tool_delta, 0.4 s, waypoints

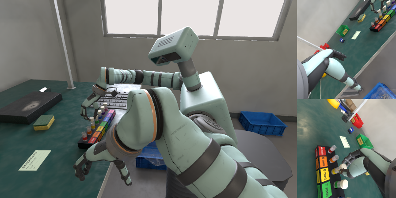R -253 401 622, 0 100 0, -84 0 -54, 14, tips 13 27 104, 20 53 105, 5 53 105. L -87 301 235, 0 100 0, 98 0 -20, 81, tips 13 10 103, 18 -89 104, 3 -90 105. Base. Camera 494, 1 44 90, 100 -1 0

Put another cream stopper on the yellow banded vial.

R498500500500500500487t501512496i499494498m500493498 L500500500 B500500500
